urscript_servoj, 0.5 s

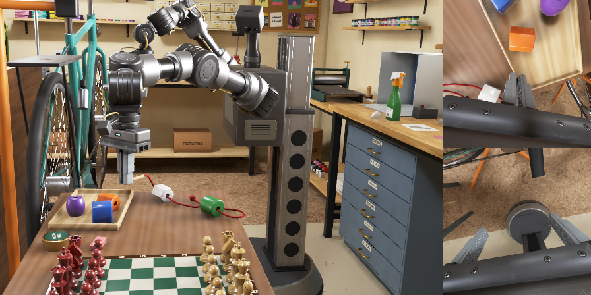R joints 144 -8 -116 86 -58 55 -172, 456 41 176, 0 0 -100, 0 -100 0, 110. L joints -56 136 -9 36 -51 72 -44, 487 755 63, 1 0 -100, 75 -66 1, 5. Torso joints 479. Camera 422 1855 393, -14 -96 -23, -99 13 3
servoj([2.5054, -0.1407, -2.0223, 1.5025, -1.0089, 0.9601, -3.0032]) # right
rq_move(0) # right
servoj([-0.9792, 2.3768, -0.1560, 0.6218, -0.8915, 1.2540, -0.7626]) # left
rq_move(244) # left
set_torso([0.479])

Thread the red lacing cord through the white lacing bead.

servoj([2.5055, -0.1416, -2.0247, 1.4994, -1.0091, 0.9625, -3.0060]) # right
servoj([-0.9194, 2.2032, 0.0213, 0.5807, -1.0845, 1.0534, -0.2251]) # left
rq_move(255) # left
